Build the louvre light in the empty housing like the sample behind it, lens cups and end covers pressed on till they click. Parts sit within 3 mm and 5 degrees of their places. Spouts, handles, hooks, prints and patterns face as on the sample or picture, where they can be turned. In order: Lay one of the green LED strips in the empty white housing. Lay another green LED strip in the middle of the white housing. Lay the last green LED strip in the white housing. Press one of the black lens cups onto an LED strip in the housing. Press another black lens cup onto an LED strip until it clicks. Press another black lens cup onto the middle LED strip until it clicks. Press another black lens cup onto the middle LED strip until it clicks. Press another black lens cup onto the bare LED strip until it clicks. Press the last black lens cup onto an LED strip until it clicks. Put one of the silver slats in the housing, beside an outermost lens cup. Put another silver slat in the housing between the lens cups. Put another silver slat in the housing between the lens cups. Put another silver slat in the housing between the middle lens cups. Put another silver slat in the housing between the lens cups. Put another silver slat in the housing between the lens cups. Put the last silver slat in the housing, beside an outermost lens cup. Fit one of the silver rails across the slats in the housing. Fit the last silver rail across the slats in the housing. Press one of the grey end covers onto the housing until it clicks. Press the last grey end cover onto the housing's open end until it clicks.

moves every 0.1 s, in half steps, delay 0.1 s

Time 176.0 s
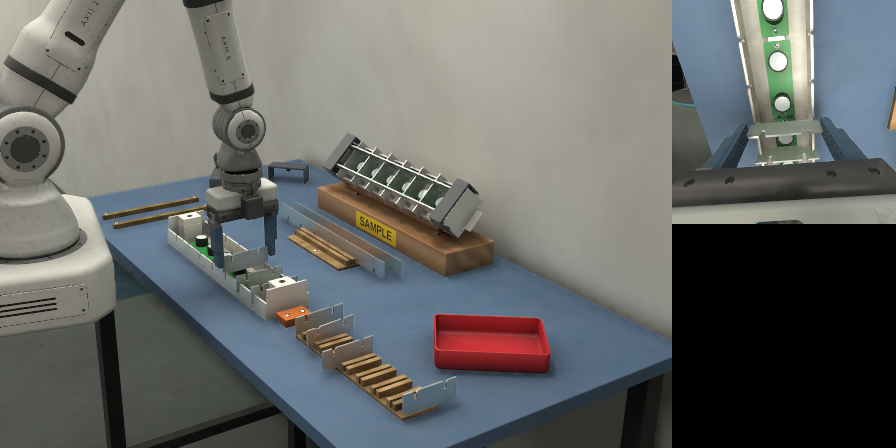C521 R460659614501600500584499555086e436511600

R500514500
R500514500
R500512500
hold
R500502500
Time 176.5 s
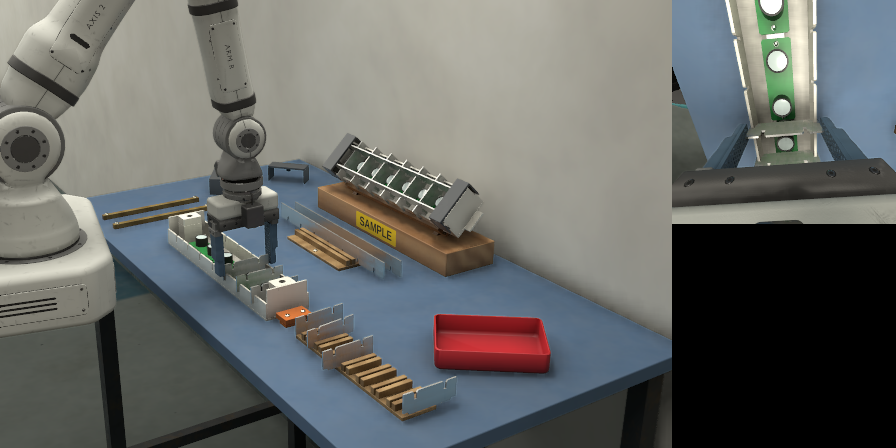C521 R460663614501600500584499555086e439514602

hold
hold
R500502500500500500510
hold
hold
hold
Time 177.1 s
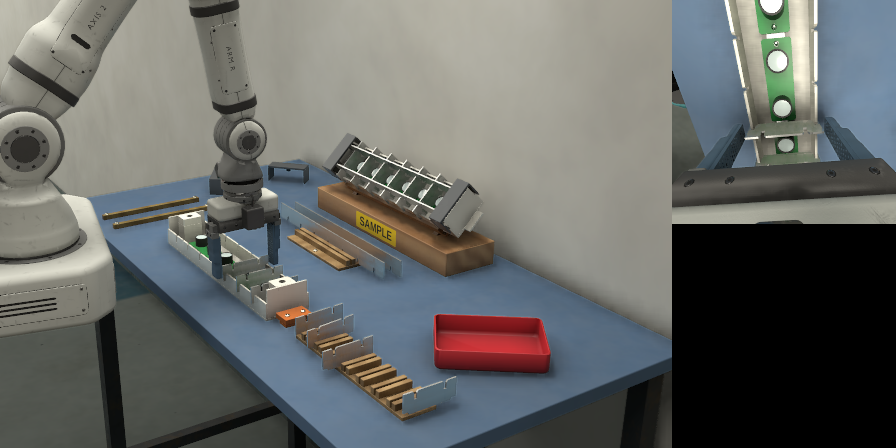C521 R460663614500600500584500555096e439514602

R500488500
R500470500
R509456484
R525452458
R542460431
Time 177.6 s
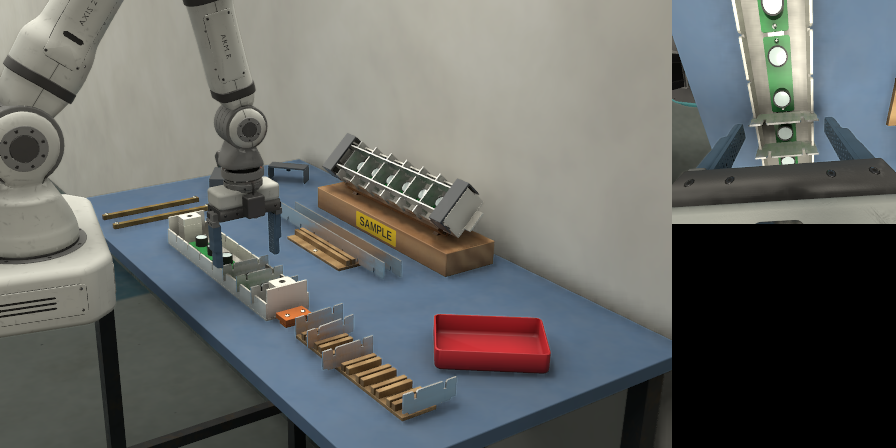C521 R462656612501600500584499555096e435510599

R553476414500498500500
R557488407500498500507
R560494403
R560496403498498499500
R560498403
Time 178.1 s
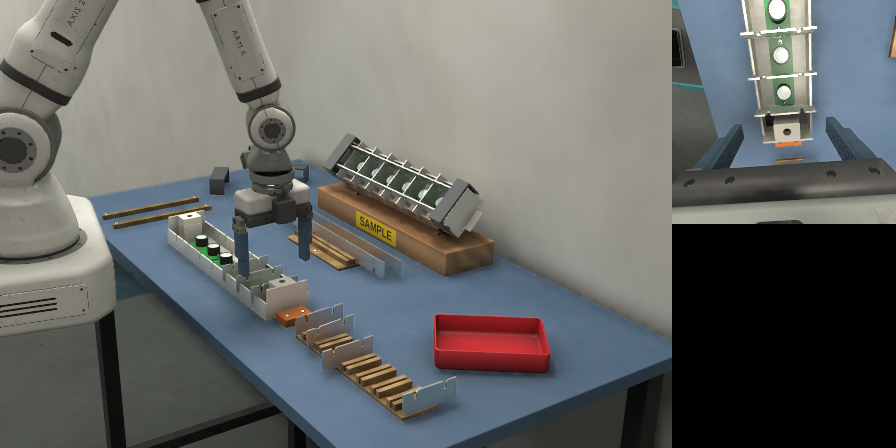C521 R476651589500600501583499555103e437508583

R560498403
R560498403
R559498403498498499500
R559498403
R558500405
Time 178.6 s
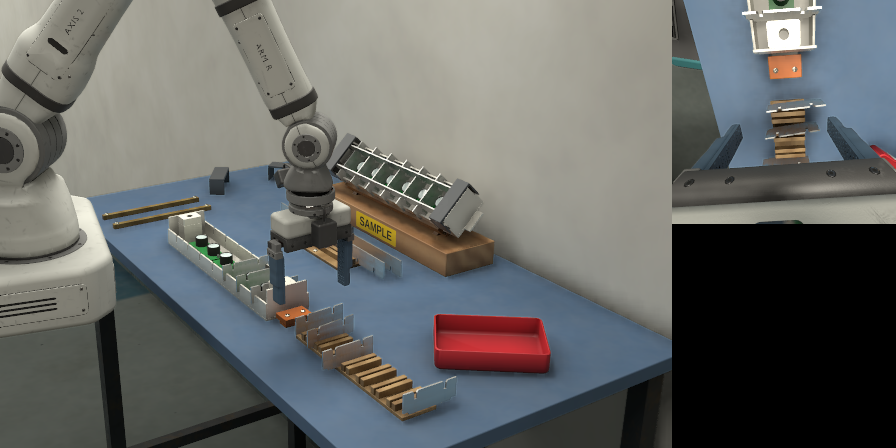C521 R492651563500600501582500557103e443512568

R556506410
R545516428
R531524453
R516522476498498499500
hold
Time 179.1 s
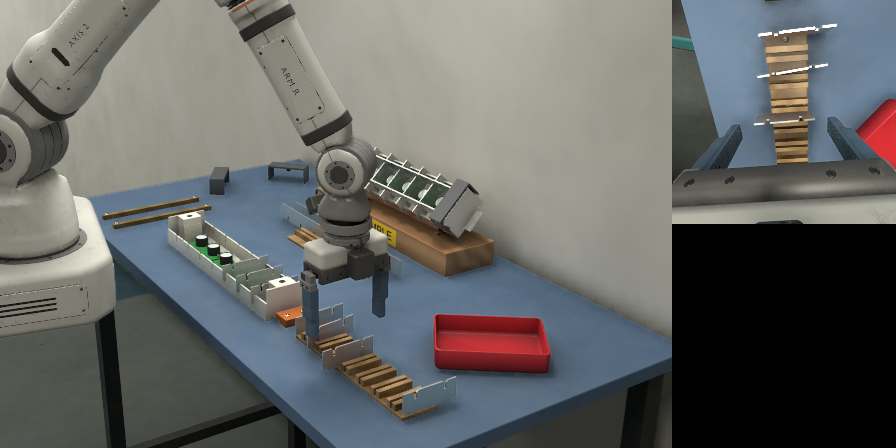C521 R504654545500600500582500557103e451519557

R501502498
hold
hold
R499512502
R499526502500502500500
R499536502
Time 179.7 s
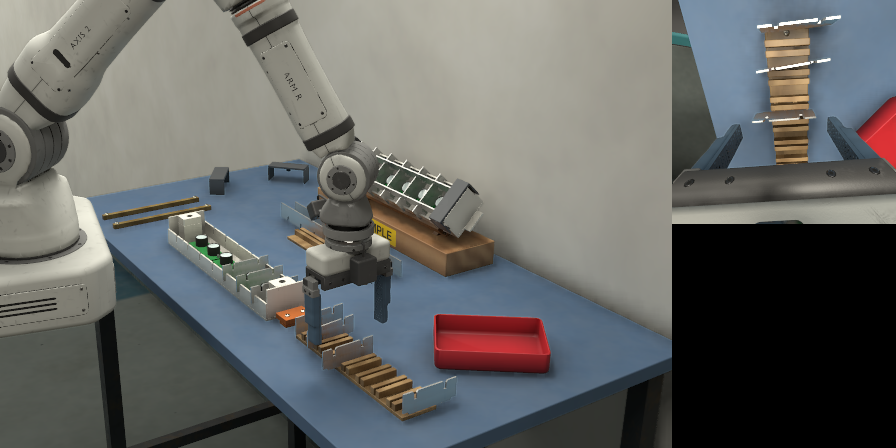C521 R504656544500600500582500558103e452520556

R500536500
R500530500
R500520500
R500510500
hold
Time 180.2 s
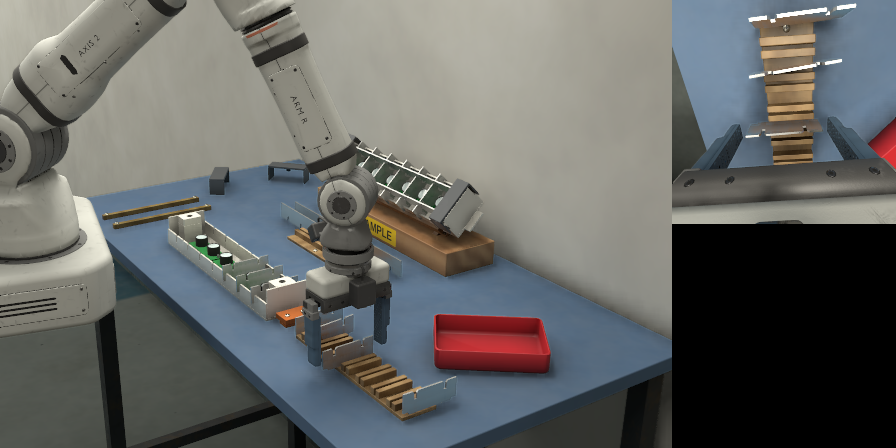C521 R504664544500600500582500557103e457525555

hold
R500498500500500500460
R500498500500500500460
R500500500500500500460
R500500500500500500460
R500500500500500500460
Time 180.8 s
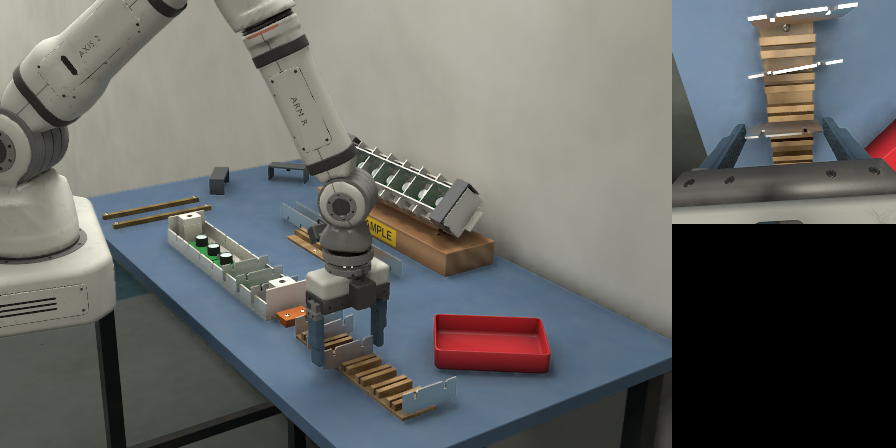C521 R504665544500600500582500557087e457526555

R500500500500500500490
R500500500500500500490
R500500500500500500490
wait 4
R500486500
R498470501
R496450505
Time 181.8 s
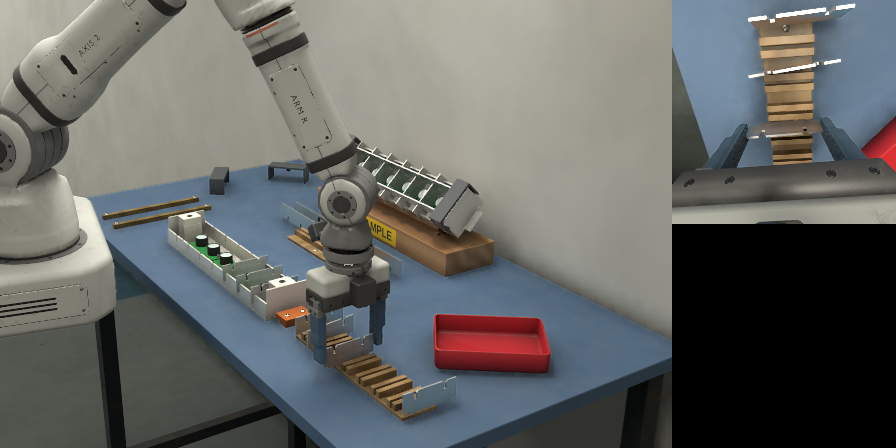C521 R504663544500600500582500557086e457525555

R492438514
R473442542
R456456570
R444474588
R443490593502502501500
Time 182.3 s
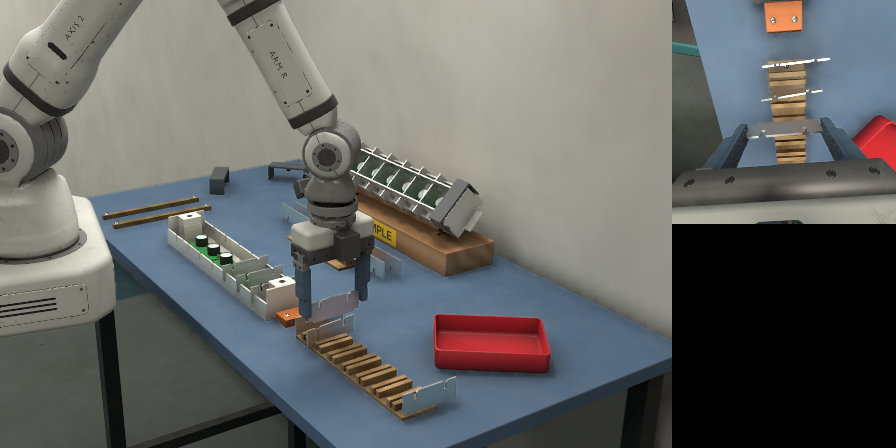C521 R497650555501600499582500557086e447515562

R440498595
R440500595
R440500595
R442502595
R442500595
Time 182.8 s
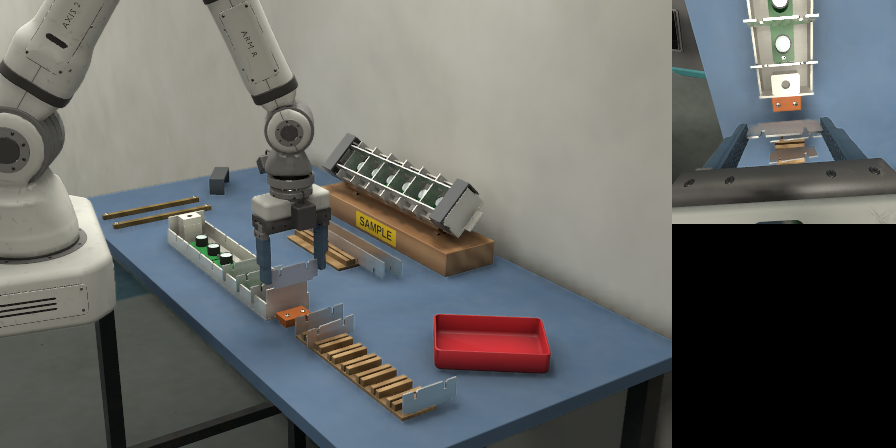C521 R481649580501600500583500556086e438508575

R440500597502502501500
R440500597
R440500595
R442500595
R442504595
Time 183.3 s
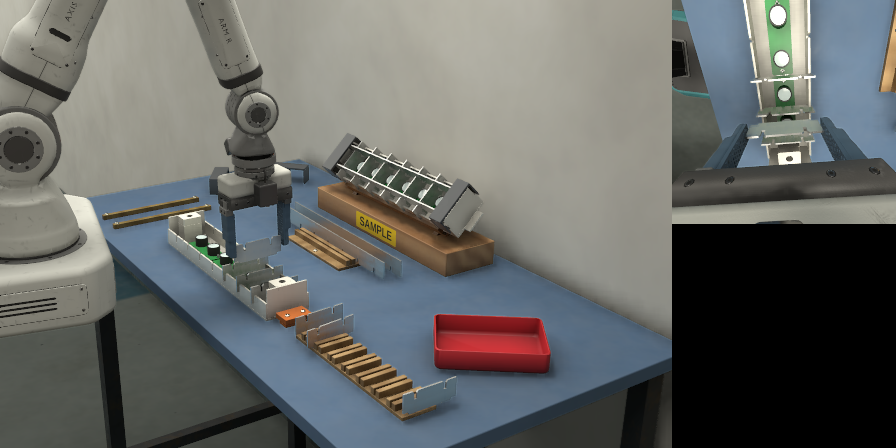C521 R465649605501600500583499555086e431505589

R445514592502502501500
R450522581
R469532553
R486536525
R498524508
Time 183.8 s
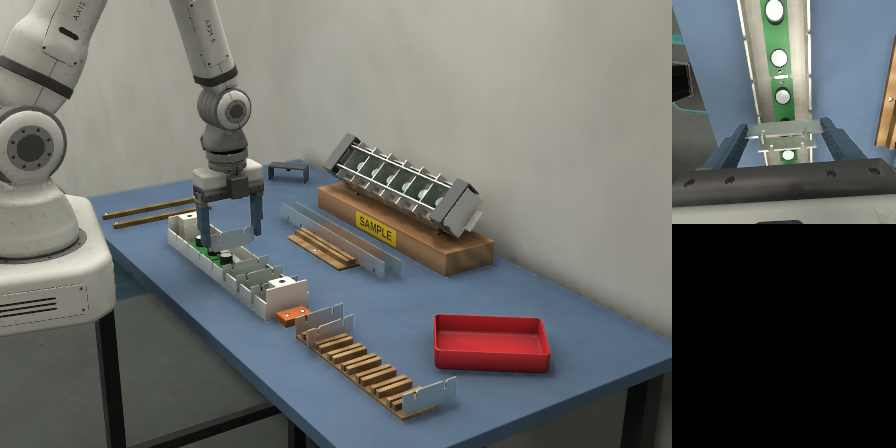C521 R454654624501600500584499555086e427507603

hold
hold
R501500498
hold
hold
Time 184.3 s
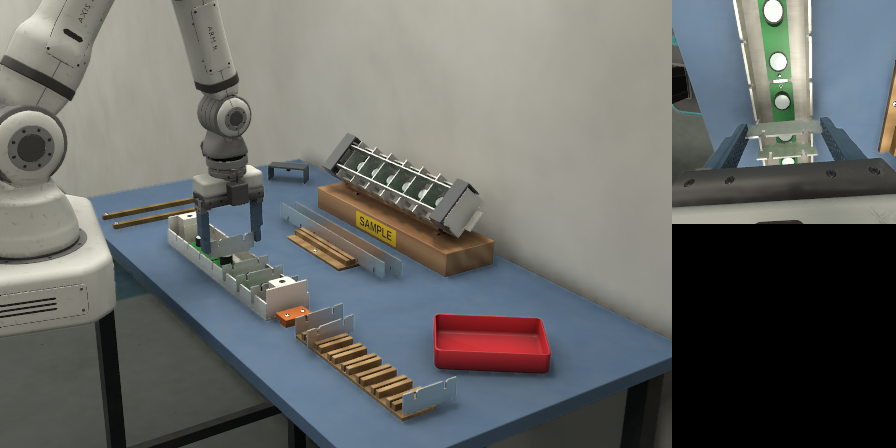C521 R454657624501600501584499555086e429509606

R500508500
R502516499
R502518499
R502514501
R500514500
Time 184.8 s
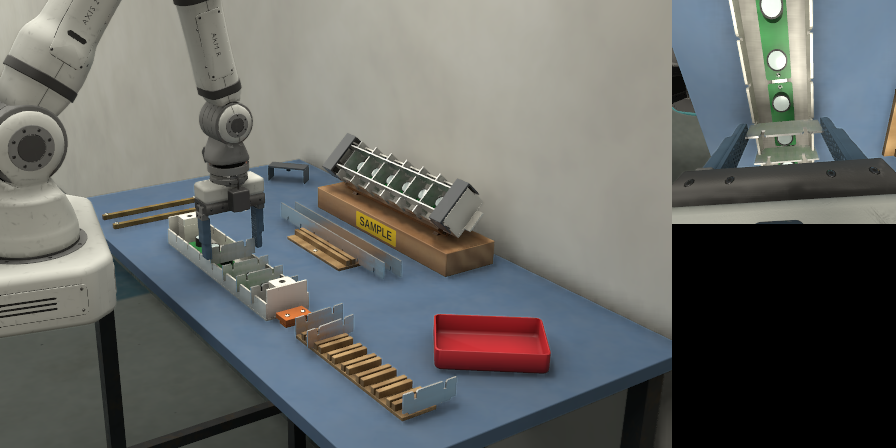C521 R454659624501600501584499555086e432511607

R500514500
R500514500
R500512500
R500508500
hold
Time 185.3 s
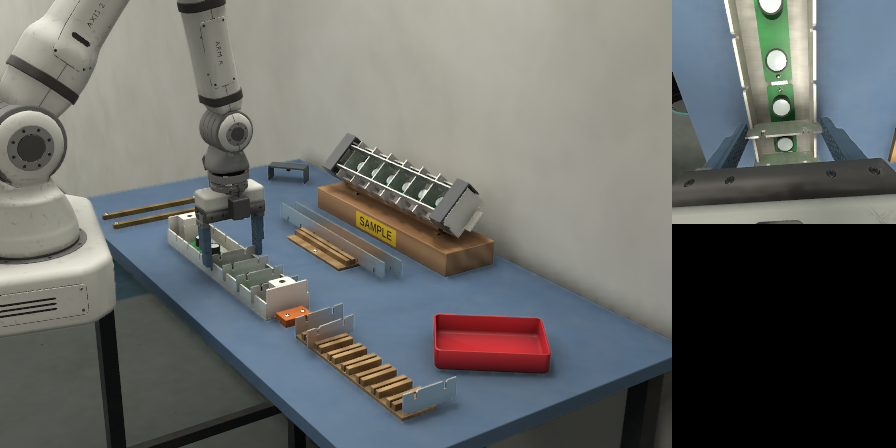C521 R454663624500600500584500555086e434514609

hold
R500504500500500500510
hold
hold
R500500500
R500488500
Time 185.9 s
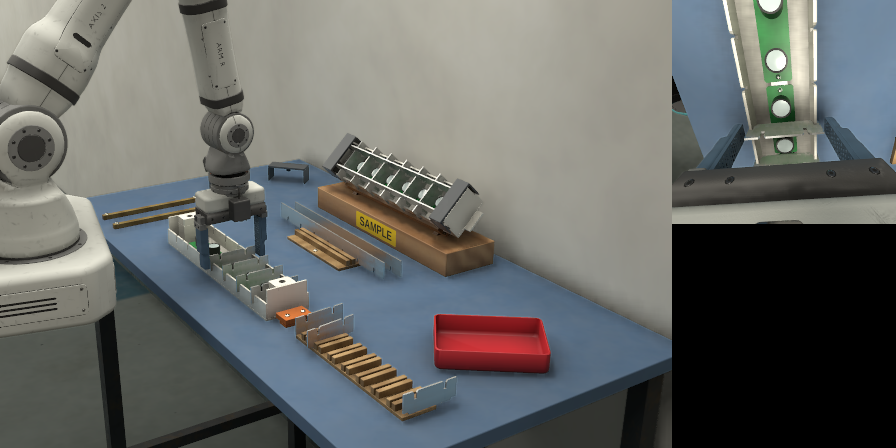C521 R454663624500600500584500555096e435515610

R500472500
R508458486
R524452463500498500500
R539458439
R553474422500496500500
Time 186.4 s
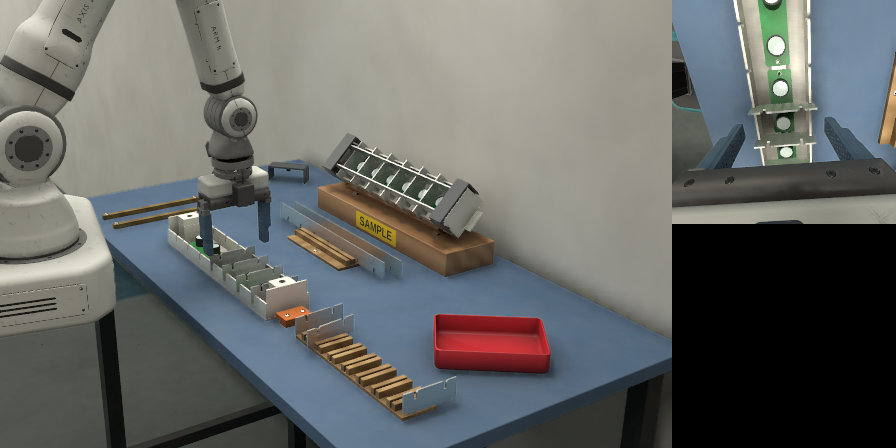C521 R457655619500600500583499555096e430509603

R560488413498494499507
R561494410
R561496410498496499500
R561496410500494500500
R563496410
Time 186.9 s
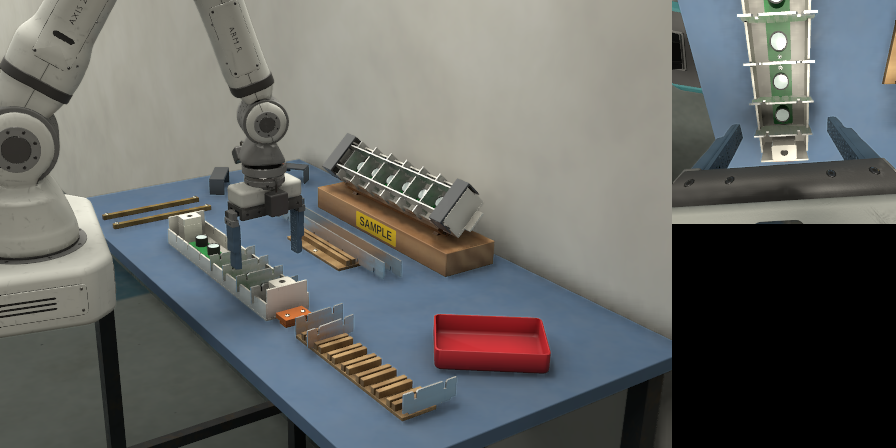C521 R472652597500600500581500559103e435508588

R563496410498496499500
R561498410498494499500
R561498410
R560502412498496499500
R556506417498496499500
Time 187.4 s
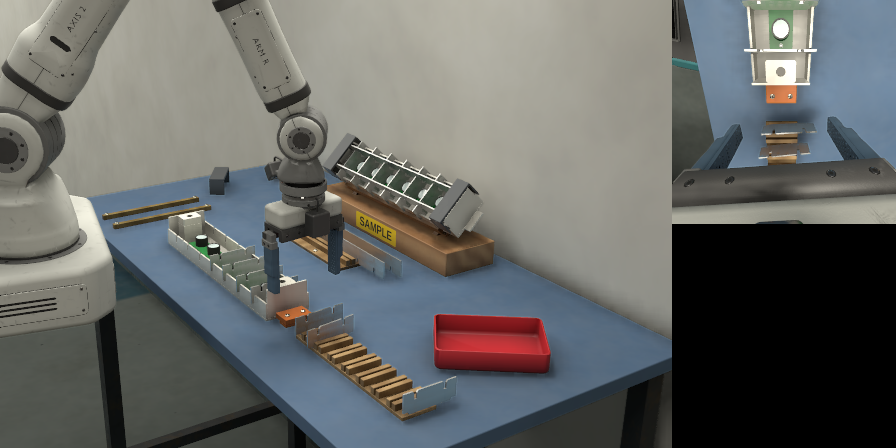C521 R489651573500600501578500562103e442511574

R545514434498496499500
R530522457
R515522477
hold
hold
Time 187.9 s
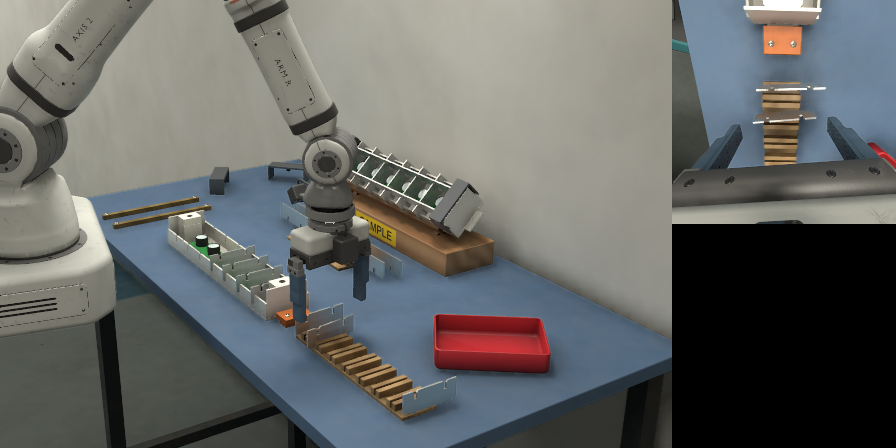C521 R497655560499600500577500564103e449516565

hold
hold
R499514502
R499526502
R499536502
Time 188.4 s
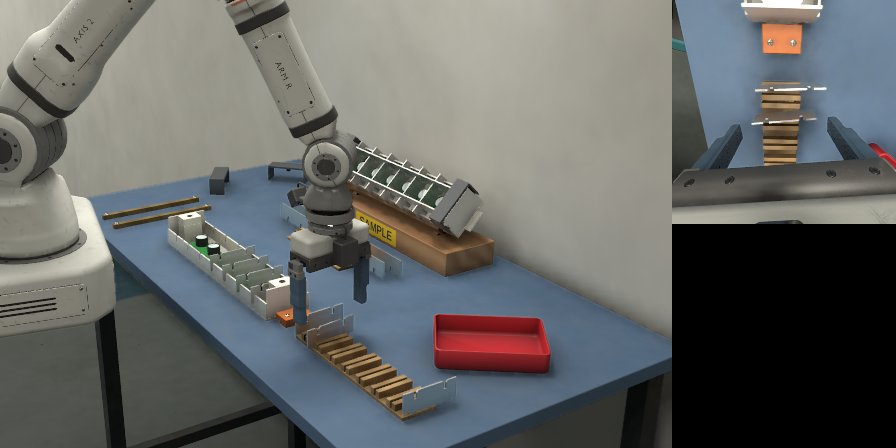C521 R497657560500600500577500564103e450517565

R500536500
R500530500
R500520500
hold
hold
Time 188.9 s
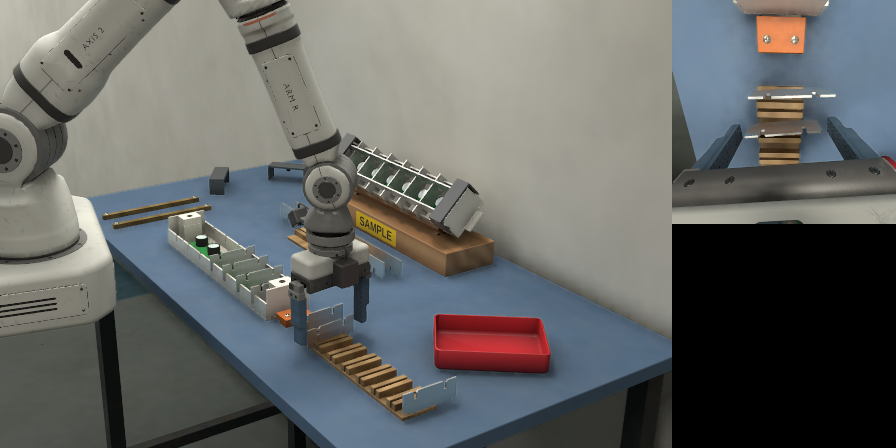C521 R497664561500600500577500564103e456522565

R500500500500500500460
R500500500500500500460
R500500500500500500460
hold
R500498500500500500460
R500500500500500500460
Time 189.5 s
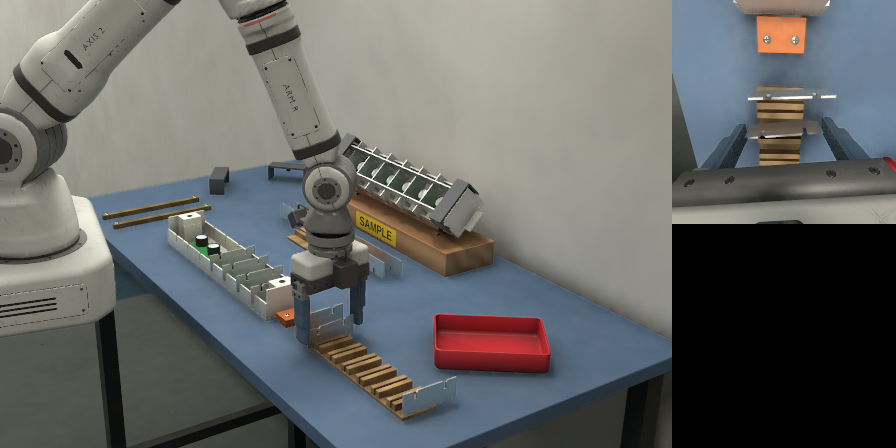C521 R497665561500600500577500564087e456522565

R500500500500500500490
R500500500500500500490
R500500500500500500490
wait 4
R500486500
R500470500
R497452503
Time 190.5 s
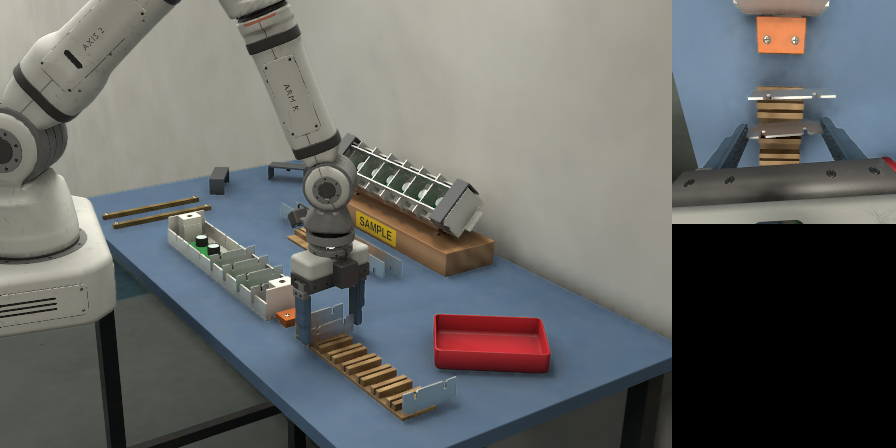C521 R497664561500600500577500564086e455522565

R491442510
R474444536500502500500
R456456564500504500500
R445474584500504500500
R442488589502504501500
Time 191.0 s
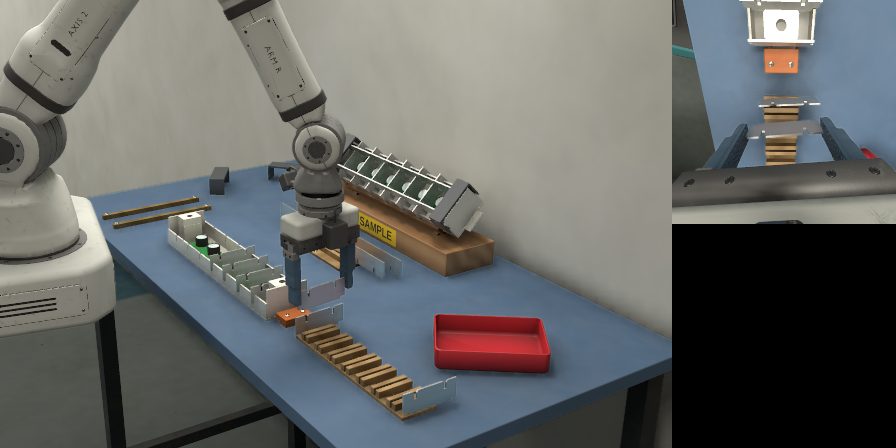C521 R492651568500600499578500563086e444512570

R440498588
R440500588502504501500
R439500590
R439500590502504501500
R439500590502504501500
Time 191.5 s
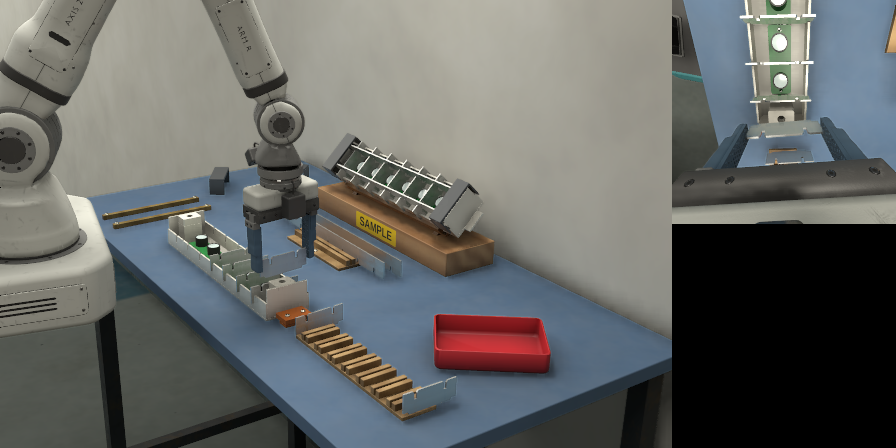C521 R476649591500600500580500560086e435507583

R439500590
R439500590501504502500
R439502590
R439502590502504501500
R441504591
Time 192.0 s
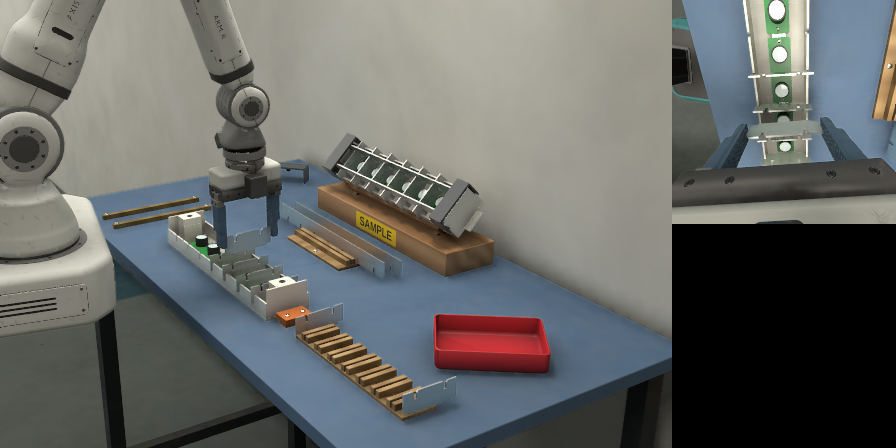C521 R460649615500600500582500558086e427505596

R443512585502504501500
R450524575
R469532547
R487534521
R498522506
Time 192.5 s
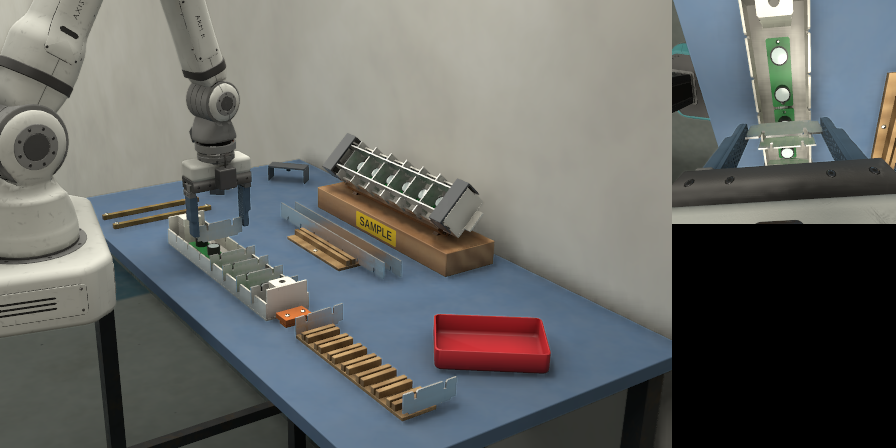C521 R447654634500600500583500556086e423508610

R501508502
hold
hold
R500510500
R500520500
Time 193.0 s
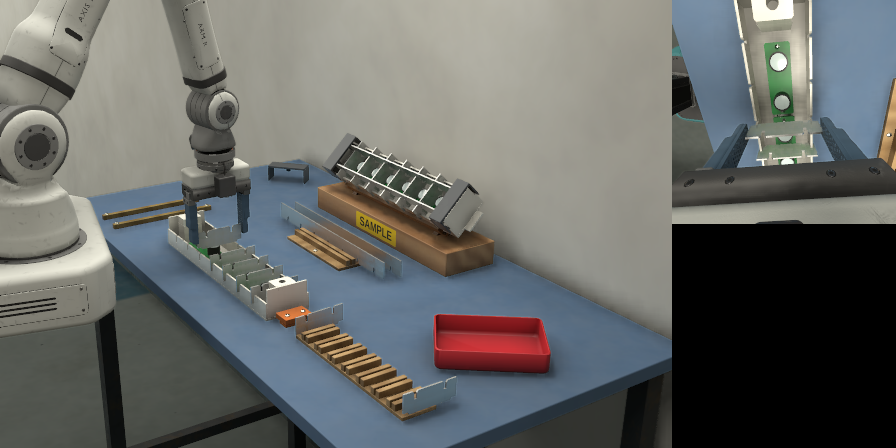C521 R447657635500600501583500556086e425510612

R500522500499502498500
R501518498
R498518499500500500500
R500516500
R500510500
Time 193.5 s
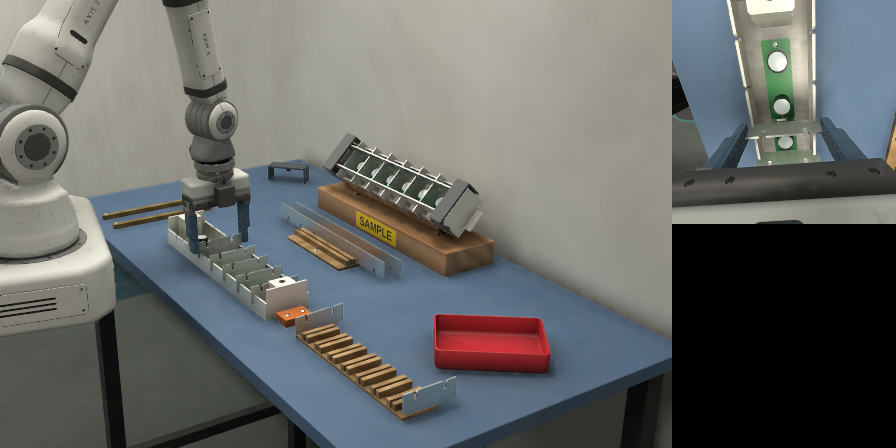C521 R447662635501600500584499555086e428514616

hold
hold
R500502500501500498510
hold
hold
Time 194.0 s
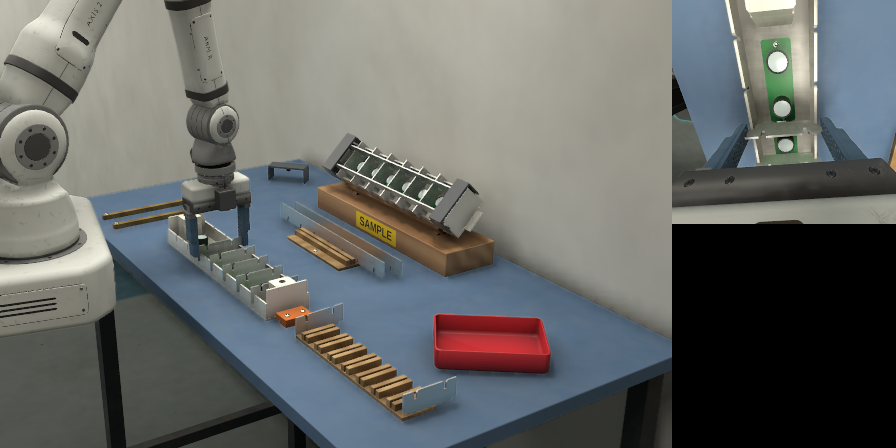C521 R447663635500600500584500555086e429514617

hold
R500490500
R500470500
R511456484
R528452456
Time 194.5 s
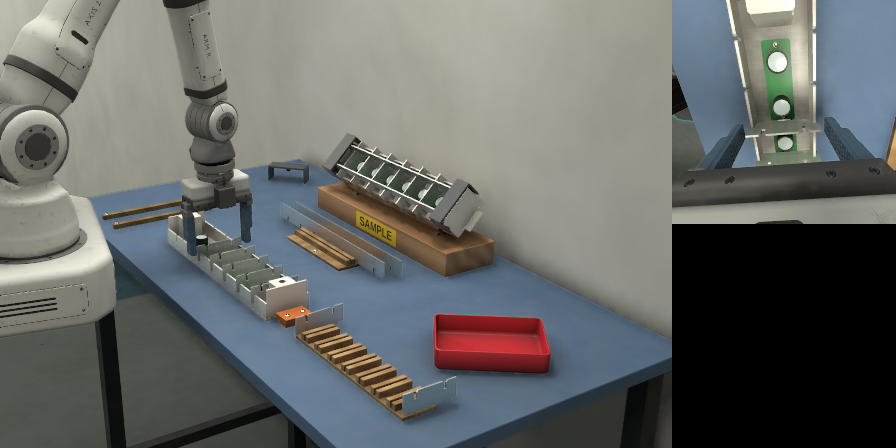C521 R447661635501600500583499555096e427513615

R548460431
R561476414
R566490407499500502507
R566496405
R567498403498500499500
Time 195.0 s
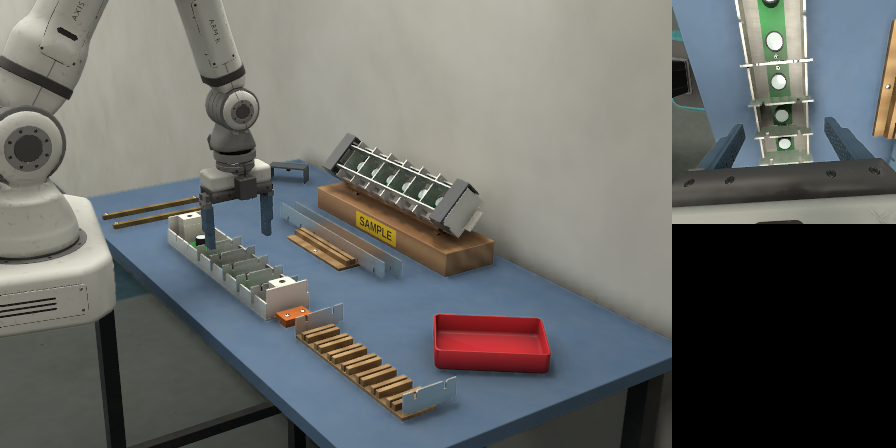C521 R459652617500600501583499555096e429507599

R567500403
R567500403
R567498403
R567498403
R568498406
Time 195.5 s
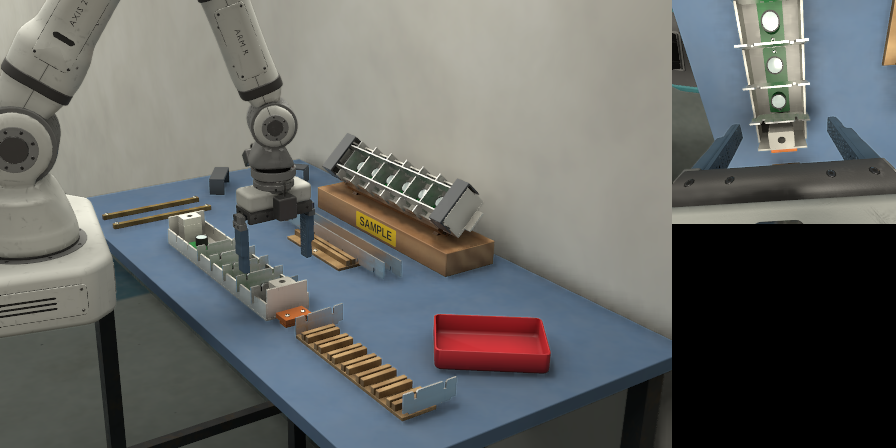C521 R477652592500600501583499555103e438508583

R568498406
R566498405
R567498403498502499500
R566500405
R568498406
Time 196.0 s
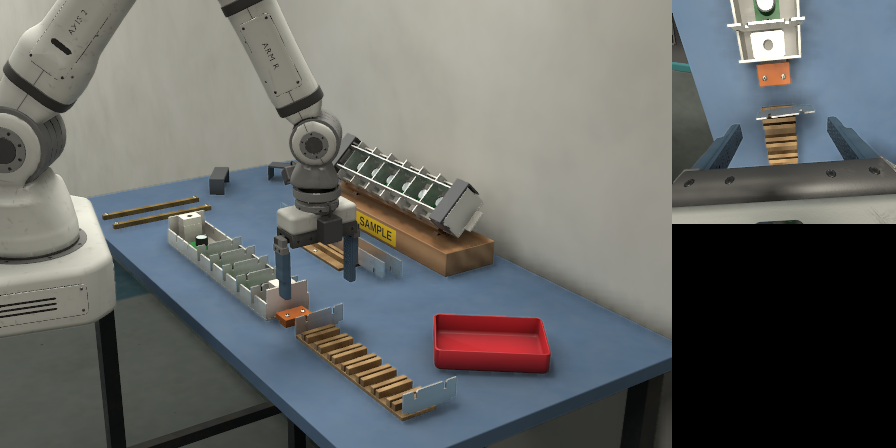C521 R494651567500600501584500555103e445513569

R566498405
R566498405
R566498407
R566498407
R566498405
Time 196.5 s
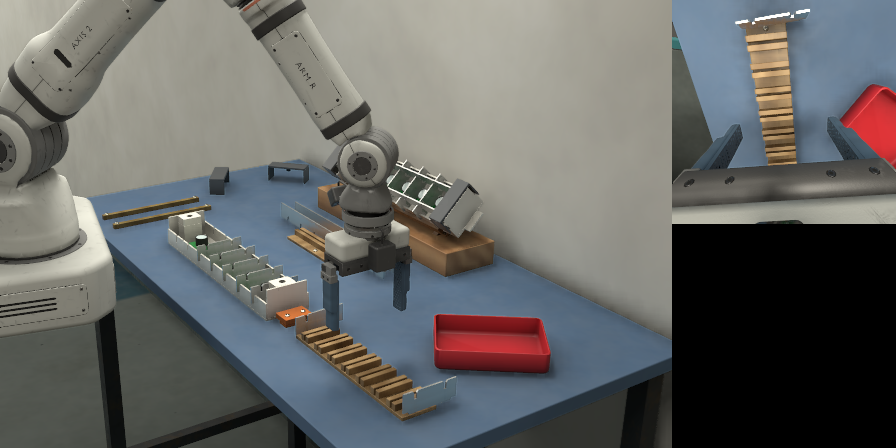C521 R512651542500600500584500554103e453521556

R564500406
R560506412
R550516430
R533524453
R518522476
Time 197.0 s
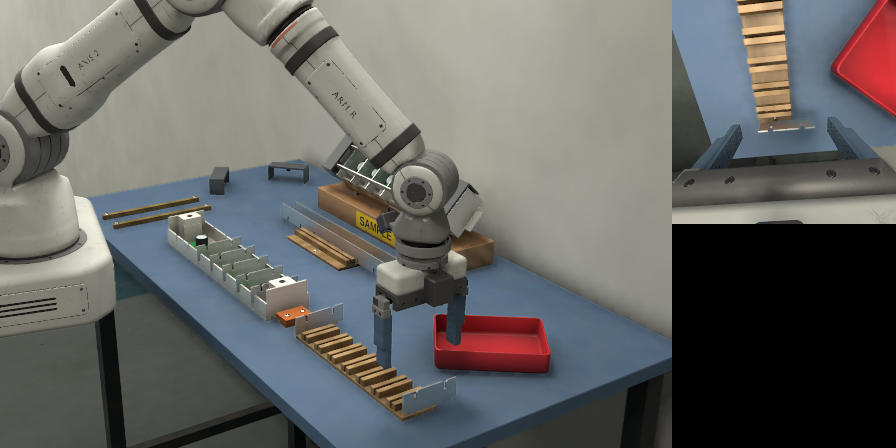C521 R528652519500600500584500554103e461534544

hold
R501502498
hold
hold
R502512501
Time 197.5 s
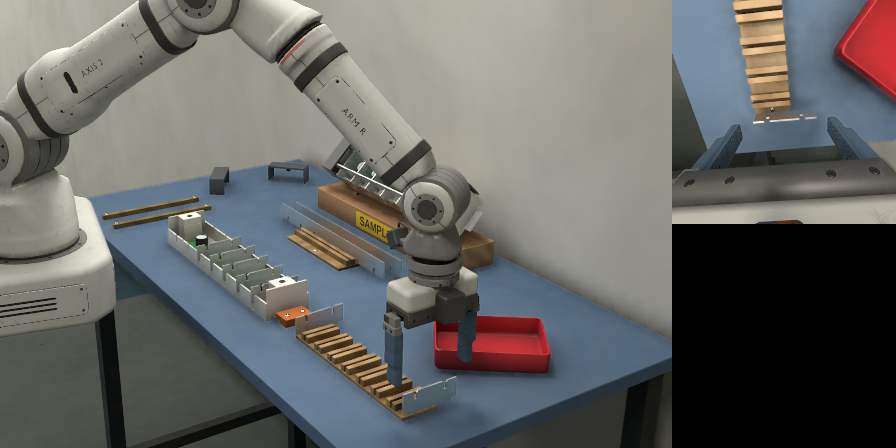C521 R530655516500600500584500554103e463537542

R501526502
R499538502
R500538500
R501530498
R500520500
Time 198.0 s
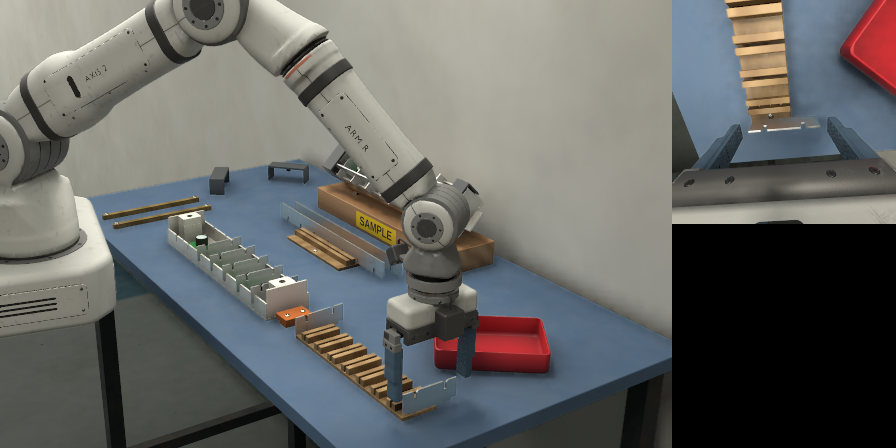C521 R531662516500600500584500554103e465541541

R500510500
hold
hold
R500500500500500500460
R500500500500500500460
R500500500500500500460
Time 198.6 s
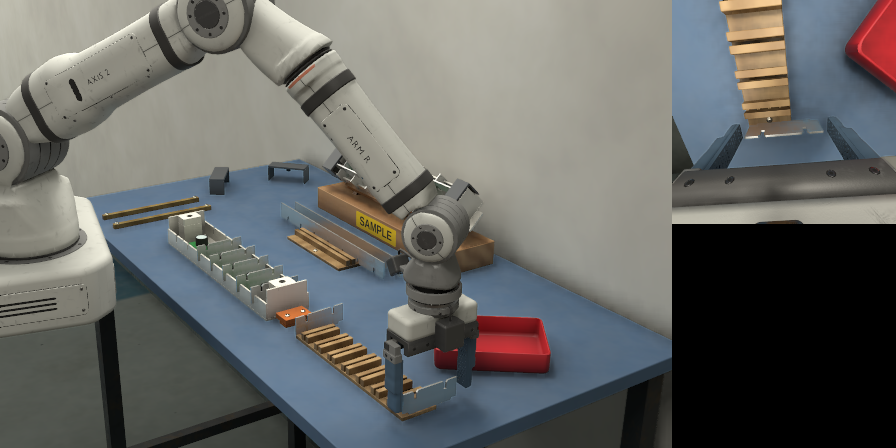C521 R531665516500600500584500554103e466543541

R498498499500500500460
R498498499500500500460
R500500500500500500490
R500500500500500500490
R500500500500500500490
hold
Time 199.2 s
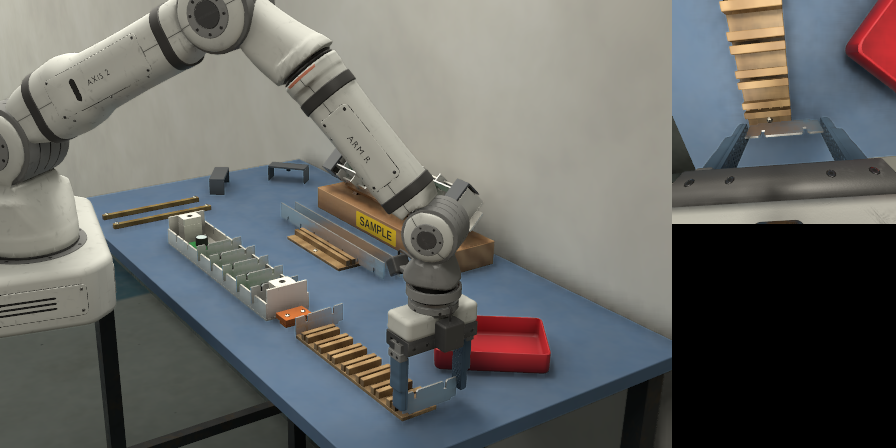C521 R531665516500600500584500554086e466543541

hold
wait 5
R499486502
R499468502
R496446505
R490436514
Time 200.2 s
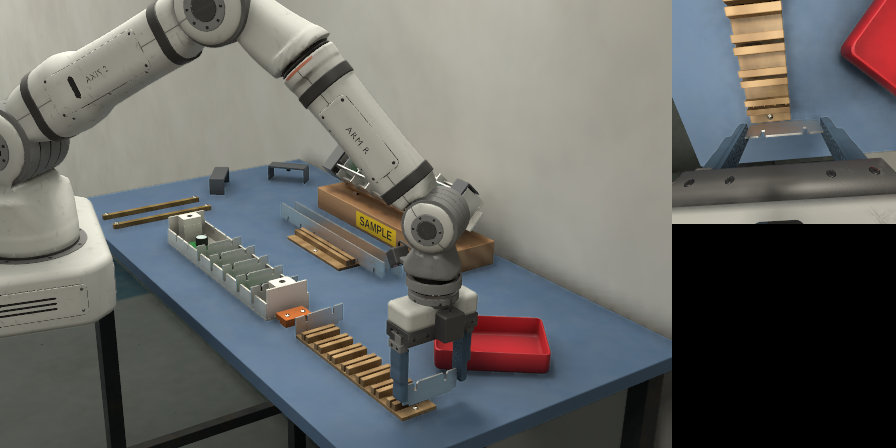C521 R531660517500600500584500554086e465541541

R470440543
R449456572
R437476590
R435492591
R434500593
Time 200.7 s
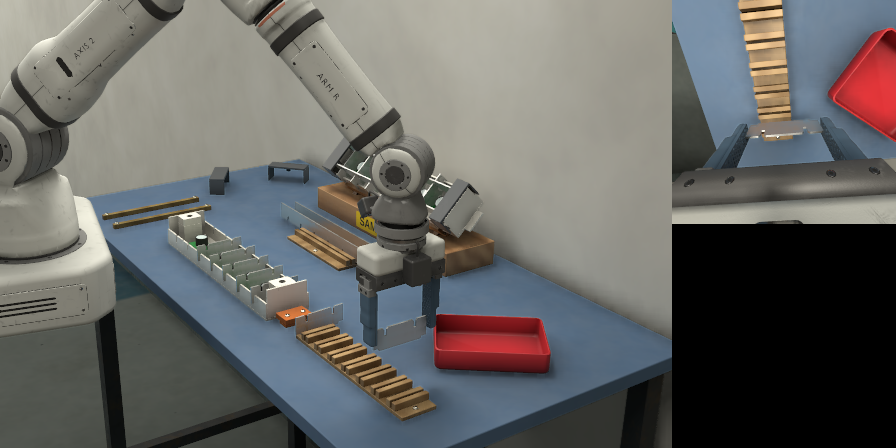C521 R519649532501600500584500554086e456526550

R436500594
R436500594
R434500593
R434500593
R434500593
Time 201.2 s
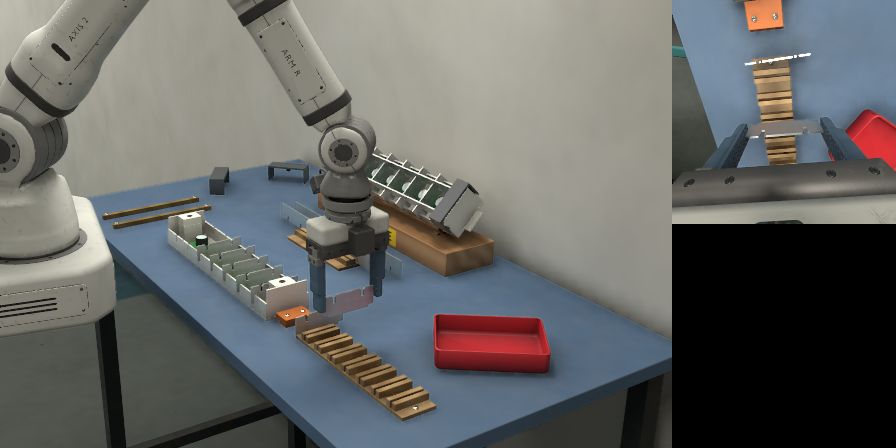C521 R502649557501600500584500554086e448516563

R436500594
R436500594
R434500593
R434500593
R434500595
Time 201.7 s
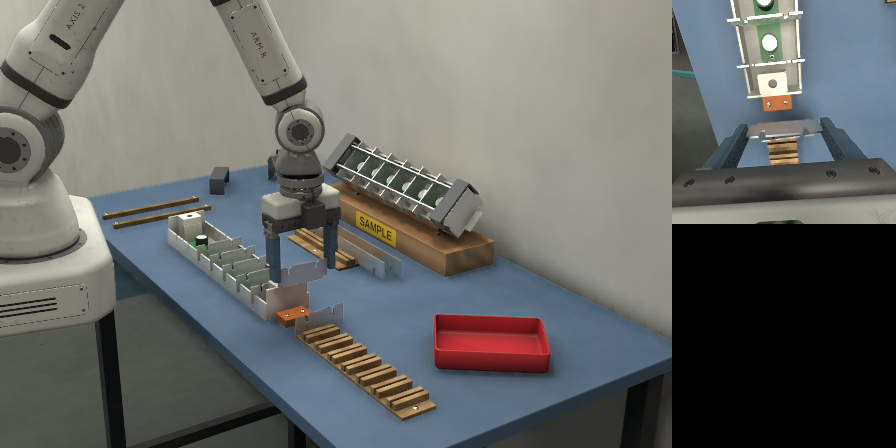C521 R485649582501600499584500554086e440509576

R436498596502498501500
R434500593
R436500594
R436500596
R436500596
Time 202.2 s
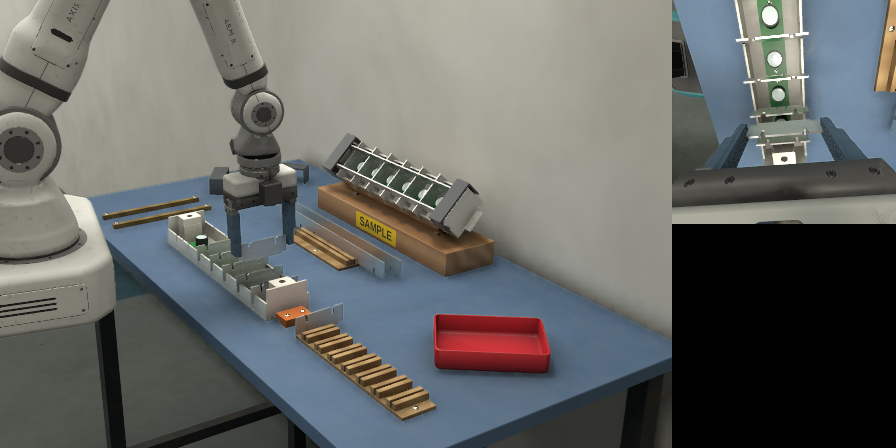C521 R467649606501600500584500555086e432506590

R434500595
R436500596
R436500596
R436502596
R437512590
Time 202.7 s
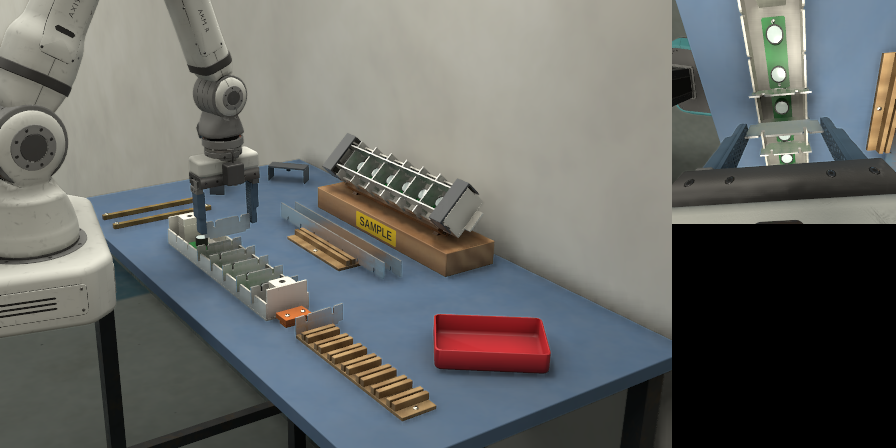C521 R450649631501600499584499555086e422506604

R444522581
R465532554
R486536527
R497524510
R499508502502500501500
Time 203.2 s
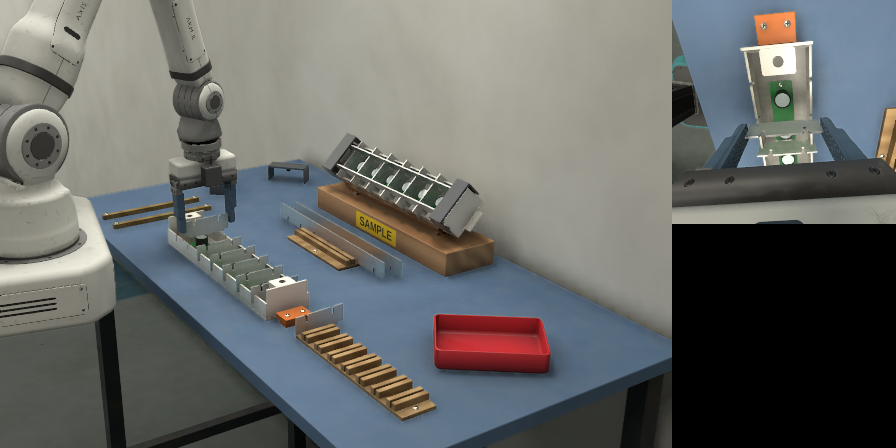C521 R440656645501600500584500555086e419510617

R500500500
hold
hold
R500506500
R501514498
